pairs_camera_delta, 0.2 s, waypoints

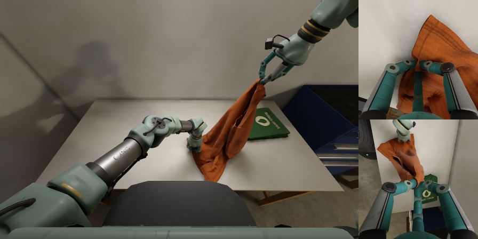R 321 -152 463, -20 49 85, 48 -70 52, 1, tips 0 -12 145, 3 4 142, -7 3 143. L 97 192 810, 0 67 74, 37 -69 62, 4, tips 0 11 144, 7 -4 143, -8 -5 143. Base. Head 0 48. Camera 1546, 0 -67 -75

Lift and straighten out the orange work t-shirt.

R: position x=+0 y=+0 z=+0 grip=+10 thumb thumb_x=+0 thumb_y=+19 thumb_z=-11 index index_x=-17 index_y=-12 index_z=-15 middle middle_x=+21 middle_y=-12 middle_z=-17 | L: position x=+1 y=+2 z=+0 rotation rx=-0.1 ry=+0.1 rz=+0.1 grip=-4 thumb thumb_x=+0 thumb_y=-11 thumb_z=-5 index index_x=-14 index_y=+8 index_z=-9 middle middle_x=+14 middle_y=+8 middle_z=-9 | base forward=+0 left=+0 turn_left=+0.0 | head pan=-0.1 tilt=+0.0
